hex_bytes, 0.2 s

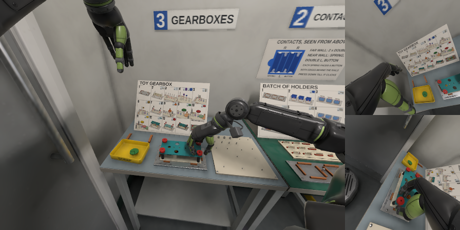R 111 381 367, 3 100 -2, -98 3 21, 30, tips 15 25 124, 24 69 125, 6 70 125, -10 40 66, -21 39 59. L -141 54 397, 1 100 -1, 10 -1 -100, 96, tips 15 12 123, 21 -106 124, 4 -106 125, -13 -107 121, -28 -104 102. Base. Camera 445, 0 50 87, 100 0 0

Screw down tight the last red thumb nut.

7F57FC7FD8027F832BB0E800800800800800800800800800800800800800800800800800800800800800000800800800800800800800800800800800800800800800800800800
